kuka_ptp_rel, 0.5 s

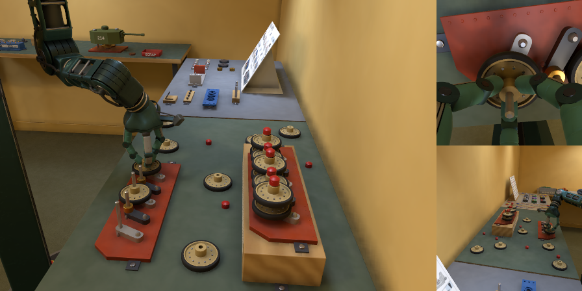R joints 75 -6 103 40 -98 91, 214 -234 59, 0 0 -100, -95 -32 0, 16, tips 0 -16 152, 14 8 152, -14 8 152. Torso joints 801. Base. Camera -33 -985 500, 47 76 -46, 86 -52 2

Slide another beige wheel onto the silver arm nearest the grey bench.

PTP_REL {A1 -0.07, A2 0.07, A3 -1.84, A4 -0.14, A5 1.40, A6 -1.10}
GRIP(25.7)
SET_thumb({thumb_x 0.0, thumb_y -14.1, thumb_z 4.4})
SET_index({index_x 15.8, index_y 9.0, index_z 6.4})
SET_middle({middle_x -16.7, middle_y 11.0, middle_z 7.4})
